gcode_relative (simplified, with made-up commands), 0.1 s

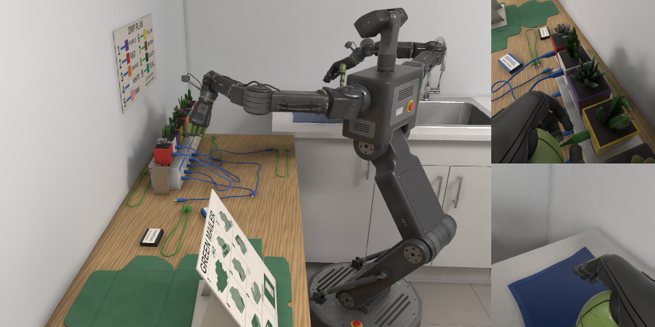R 429 -298 199, 11 41 -91, 96 -27 0, 96, tips 15 -12 123, 21 106 124, 4 106 125, -13 107 122, -28 104 102. L 528 529 140, 45 12 -88, 62 -76 21, 9, tips 18 -30 107, 18 -64 108, 6 -43 74, -10 -40 66, -22 -40 59. Base. Camera -769 1580 764, 63 -66 -41, -73 -69 -1

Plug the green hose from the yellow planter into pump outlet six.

T1 G91 G1 X0.6 Y0.1 Z-0.2
T2 G91 G1 X-11.7 Y-10.1 Z5.9 A0.4 B0.3 C-3.1 S8.8
